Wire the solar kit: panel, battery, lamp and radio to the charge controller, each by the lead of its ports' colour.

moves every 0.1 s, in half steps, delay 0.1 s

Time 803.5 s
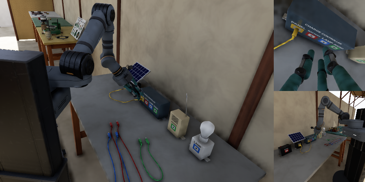C529 R516639492563577509576436510025e464526476

R528474422496540501500
R522484421498540500500
R518494421498538500500
R514500420498538502500
R510502422496540502500
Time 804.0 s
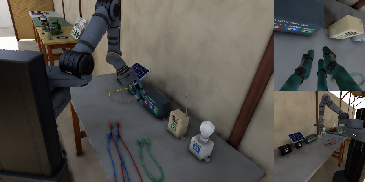C529 R522634471561578485576438483025e471520470

R504500423496540502500e522502483
R499500426498538502500e522500479
R492500424498538502500
R489500427498538502500
R485500433498538502500
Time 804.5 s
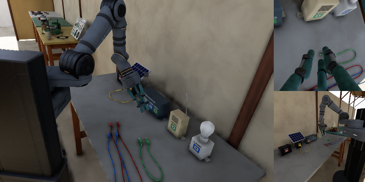C529 R522635450549579464567439458025e477519466

R481500434496540501500
R477500434496540502500
R474500439498538502500
R471500443498538502500
R467500446498538502500
